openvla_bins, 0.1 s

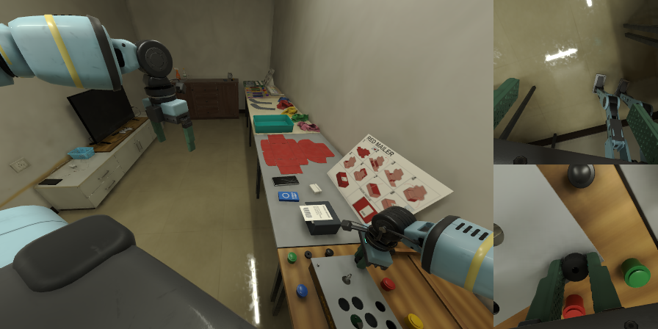R 376 317 546, 0 80 59, 31 -57 77, 24. L -211 -67 489, 0 80 59, 89 27 -36, 110. Base. Camera 648, 0 -81 -59

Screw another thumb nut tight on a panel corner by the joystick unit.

128 128 128 128 164 154 42 128 128 128 128 128 128 255 128 128 128
